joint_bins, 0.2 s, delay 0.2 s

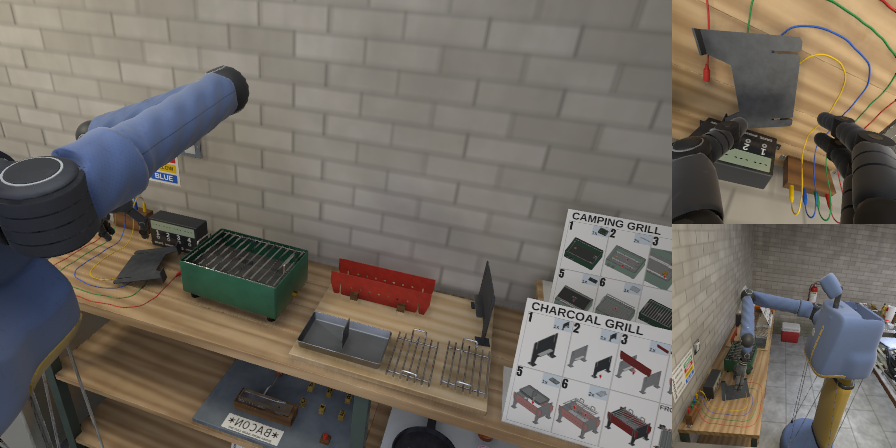R joints 99 13 -113 109 -67 -14 86, 711 66 138, 27 2 -96, -14 99 -2, 92, tips 0 -61 179, 15 54 181, -15 54 181. Torso joints 854. Base. Camera -522 -771 932, 87 10 -48, 15 -99 5

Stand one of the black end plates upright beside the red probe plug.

128 121 118 114 129 150 120 191 128 128 128 128 127 128 128 127 128 128 128 128 128
